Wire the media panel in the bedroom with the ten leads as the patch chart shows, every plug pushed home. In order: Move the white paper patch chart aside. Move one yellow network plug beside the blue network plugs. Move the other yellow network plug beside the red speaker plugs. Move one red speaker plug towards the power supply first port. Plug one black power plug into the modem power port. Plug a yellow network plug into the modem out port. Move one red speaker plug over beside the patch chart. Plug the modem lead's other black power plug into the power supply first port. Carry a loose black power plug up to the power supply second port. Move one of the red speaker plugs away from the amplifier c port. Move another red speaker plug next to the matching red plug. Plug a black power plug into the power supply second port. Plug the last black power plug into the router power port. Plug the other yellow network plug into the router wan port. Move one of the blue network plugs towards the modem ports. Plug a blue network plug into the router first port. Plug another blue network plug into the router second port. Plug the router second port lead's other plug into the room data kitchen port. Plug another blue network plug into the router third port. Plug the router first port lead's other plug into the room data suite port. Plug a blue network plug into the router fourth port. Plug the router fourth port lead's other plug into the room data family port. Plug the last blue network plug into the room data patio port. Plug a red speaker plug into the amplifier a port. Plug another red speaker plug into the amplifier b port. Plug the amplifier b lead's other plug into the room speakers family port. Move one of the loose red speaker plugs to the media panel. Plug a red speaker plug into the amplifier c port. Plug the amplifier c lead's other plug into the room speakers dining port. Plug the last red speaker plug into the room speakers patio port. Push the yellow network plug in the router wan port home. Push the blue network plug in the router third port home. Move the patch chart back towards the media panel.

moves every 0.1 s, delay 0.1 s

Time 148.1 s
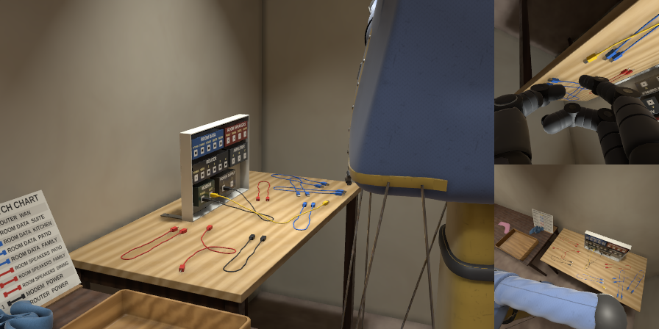C514 R622659845457568559410471467000t500472665i515513678m485475619e644495805

B491516417
B492516420
B493515424
B493514428
B493513434
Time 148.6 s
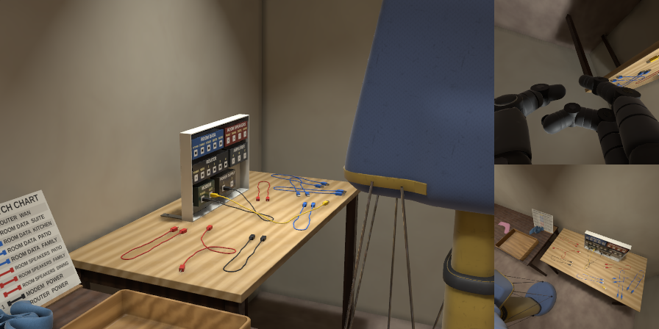C514 R685659825473568569405471492000t500472665i515513678m485475619e689495784

B494512442
B495510450
B496508458
B497506468
B498504479
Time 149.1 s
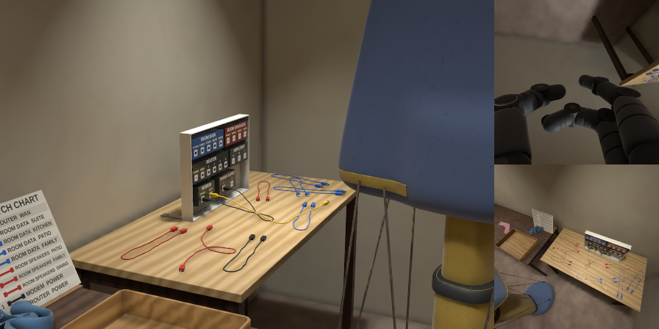C514 R727659799488568573405471511000t500472665i515513678m485475619e724495757

B499502490
hold
hold
hold
hold
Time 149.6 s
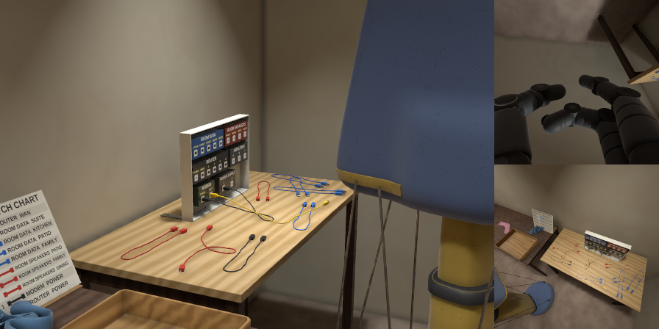C514 R735659793491568573405471515000t500472665i515513678m485475619e730495751

hold
R485500496
R468500494499501501500
R450501492498502501500
R439501490498502502500
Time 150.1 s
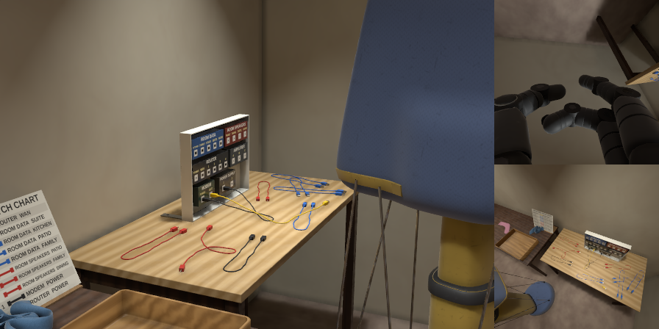C514 R729659792491568573406471516000t500472665i515513678m485475619e729495752

R433501488498502502500
R433501488498502502500
R433502488498502502500
R434502488499503502500
R434502487499503502500
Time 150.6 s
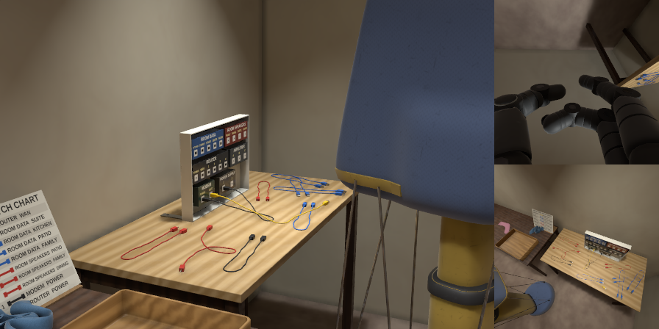C514 R695660786493570571407469521000t500472665i515513678m485475619e730496751

R434502487498502503500
R433502487498502503500
R433502487498502502500
R434502487499502502500
R434501487499503502500
